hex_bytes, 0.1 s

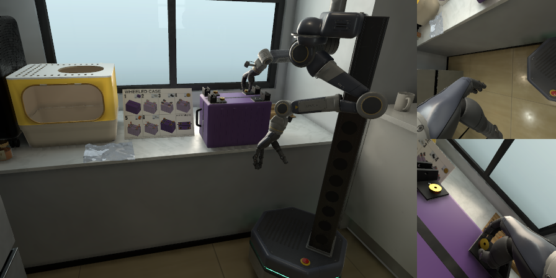R 246 430 1692, -1 100 1, -49 -1 87, 24, tips 16 28 124, 24 67 125, 7 67 125, -10 43 56, -22 41 51. L 283 579 1050, 25 86 -44, 80 -44 -41, 96, tips 15 12 123, 21 -106 124, 4 -106 125, -13 -107 122, -28 -104 102. Base. Camera 1392, 1 41 91, 100 -3 0

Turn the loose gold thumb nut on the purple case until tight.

7FF8007FA804801605BB7800800800800800800800800800800800800800800800800800800800800800000800800800800800800800800800800800800800800800800800800
